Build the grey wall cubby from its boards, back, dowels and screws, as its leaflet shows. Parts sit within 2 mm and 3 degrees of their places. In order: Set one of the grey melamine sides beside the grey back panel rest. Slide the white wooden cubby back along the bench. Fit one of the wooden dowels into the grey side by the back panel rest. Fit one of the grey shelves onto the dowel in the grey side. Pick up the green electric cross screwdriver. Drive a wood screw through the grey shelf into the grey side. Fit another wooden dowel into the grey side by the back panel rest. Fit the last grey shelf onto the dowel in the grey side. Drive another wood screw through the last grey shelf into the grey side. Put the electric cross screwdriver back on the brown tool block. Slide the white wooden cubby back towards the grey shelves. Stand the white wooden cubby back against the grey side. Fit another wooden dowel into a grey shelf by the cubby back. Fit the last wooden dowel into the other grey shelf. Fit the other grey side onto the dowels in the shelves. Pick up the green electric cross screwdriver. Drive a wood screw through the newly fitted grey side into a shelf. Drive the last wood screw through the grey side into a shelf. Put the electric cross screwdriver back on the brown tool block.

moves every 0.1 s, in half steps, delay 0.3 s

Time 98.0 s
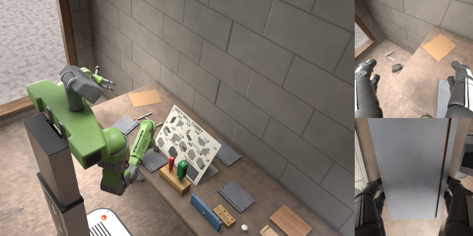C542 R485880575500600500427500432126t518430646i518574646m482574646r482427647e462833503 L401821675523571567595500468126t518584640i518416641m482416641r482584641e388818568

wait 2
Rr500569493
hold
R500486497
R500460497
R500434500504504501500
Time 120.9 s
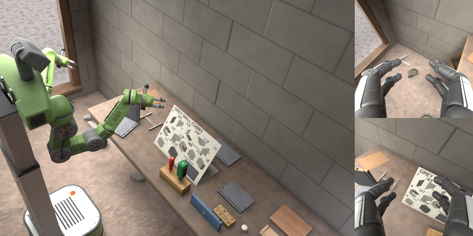C542 R494790597550560562586476454084t519450647i518550646m482550647r482451647e414808534 L335821722523571567595500467056t518538647i518466646m482466647r482534646e321819616

R573444399530546502500
R569446407528546501500
R550458429523536498500
R521480466511518499500
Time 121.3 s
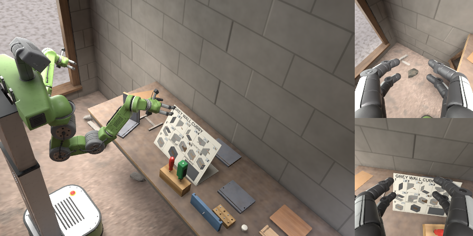C542 R510778575567549555568489427084t519450647i518550646m482550647r482451647e418805528 L335821722523571567595500467059t518538647i518462646m482463647r482538646e321819616

hold
R499498502500502497500
hold
R498500499
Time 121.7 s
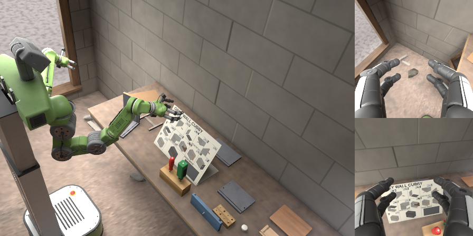C542 R519771563577543547551501414084t519450647i518550646m482550647r482451647e421803525 L335821722523571567595500467059t518538647i518462646m482462647r482538646e321819616

hold
hold
R497502497
Re542532509
Re543530508
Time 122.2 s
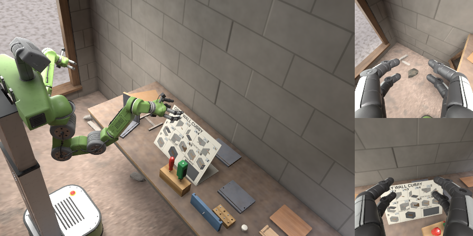C542 R519771564578542546551500414084t519450647i518550646m482550647r482451647e421803525 L335821722523571567595500467059t518538647i518462646m482462647r482538646e321819616

Re543530511
Re543530511
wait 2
B500499500
B500493500
B500481500
